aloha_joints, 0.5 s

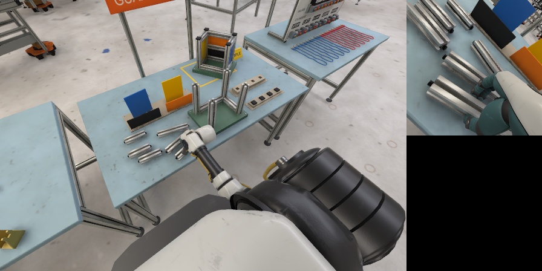R joints 3 4 90 13 -57 -14, 460 -236 22, 0 0 -100, 98 21 0, 22, tips 15 30 124, 23 67 125, 7 67 125, -10 40 61, -21 39 55. Torso joints 455. Base. Head -35 55. Camera 50 -45 766, 47 -33 -82, -57 -82 0
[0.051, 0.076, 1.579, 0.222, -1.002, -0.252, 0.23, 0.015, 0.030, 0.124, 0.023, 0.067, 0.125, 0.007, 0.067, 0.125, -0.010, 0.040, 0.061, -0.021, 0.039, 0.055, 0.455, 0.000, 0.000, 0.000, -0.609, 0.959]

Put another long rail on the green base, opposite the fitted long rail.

[0.050, 0.076, 1.606, 0.219, -1.026, -0.246, 0.07, 0.016, 0.045, 0.119, 0.022, 0.059, 0.123, 0.006, 0.060, 0.123, -0.010, 0.041, 0.058, -0.021, 0.041, 0.052, 0.455, 0.000, 0.000, 0.000, -0.608, 0.959]
